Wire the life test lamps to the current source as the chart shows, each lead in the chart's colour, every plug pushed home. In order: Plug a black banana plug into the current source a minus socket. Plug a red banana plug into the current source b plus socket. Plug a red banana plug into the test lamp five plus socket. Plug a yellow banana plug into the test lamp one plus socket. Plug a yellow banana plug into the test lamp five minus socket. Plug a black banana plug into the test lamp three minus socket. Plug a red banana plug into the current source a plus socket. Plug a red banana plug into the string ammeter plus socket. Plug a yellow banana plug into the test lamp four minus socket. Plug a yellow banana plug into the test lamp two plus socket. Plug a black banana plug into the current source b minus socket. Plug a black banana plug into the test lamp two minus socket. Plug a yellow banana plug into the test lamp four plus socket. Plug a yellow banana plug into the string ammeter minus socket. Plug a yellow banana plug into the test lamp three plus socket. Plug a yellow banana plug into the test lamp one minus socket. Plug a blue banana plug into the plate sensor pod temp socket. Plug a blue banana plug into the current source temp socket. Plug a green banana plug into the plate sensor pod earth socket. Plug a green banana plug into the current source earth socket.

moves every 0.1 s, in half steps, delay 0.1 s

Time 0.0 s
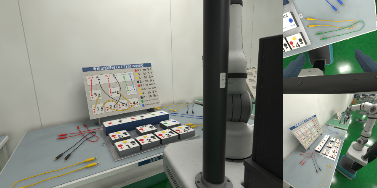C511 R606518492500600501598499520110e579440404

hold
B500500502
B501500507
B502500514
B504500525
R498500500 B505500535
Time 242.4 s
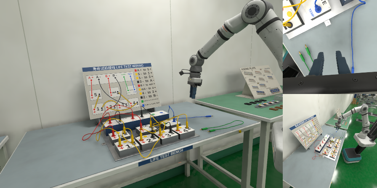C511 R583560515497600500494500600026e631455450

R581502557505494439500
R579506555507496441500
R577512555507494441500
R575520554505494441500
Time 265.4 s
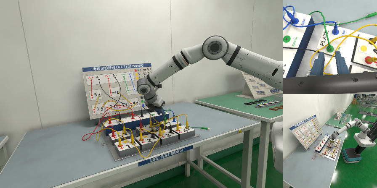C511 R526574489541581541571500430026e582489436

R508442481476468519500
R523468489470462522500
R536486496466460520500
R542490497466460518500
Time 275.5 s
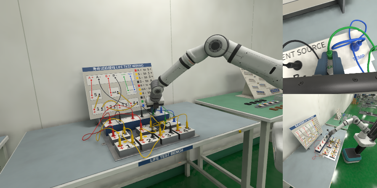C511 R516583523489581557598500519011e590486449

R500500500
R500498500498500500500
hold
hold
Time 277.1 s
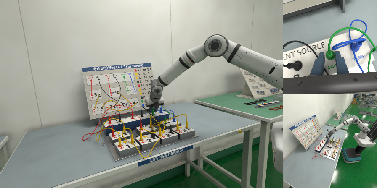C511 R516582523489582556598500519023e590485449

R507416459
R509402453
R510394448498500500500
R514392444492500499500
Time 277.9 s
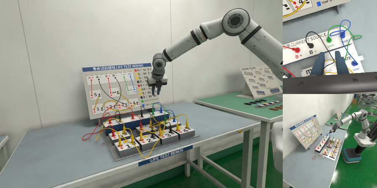C511 R522546503491589545598500519023e606462436

R523516475465500494500
R511528487479500494500
hold
hold
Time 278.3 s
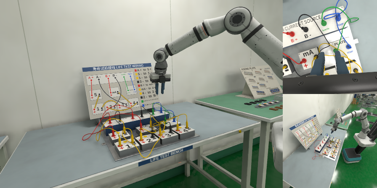C511 R526548498495596526598500519023e606463439

R502500500
hold
hold
hold
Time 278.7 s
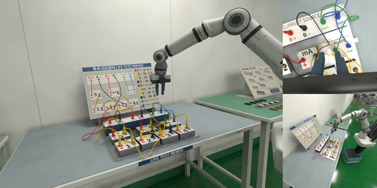C511 R526548498495597526598500519023e606463439

hold
hold
hold
hold
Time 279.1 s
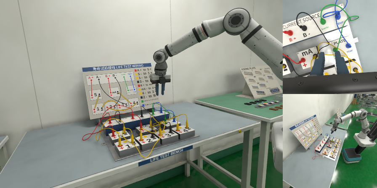C511 R526548498495597526598500519023e606463439

hold
hold
hold
hold
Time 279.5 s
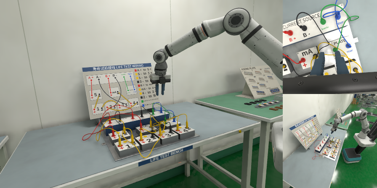C511 R526548498495597526598500519023e606463439

done
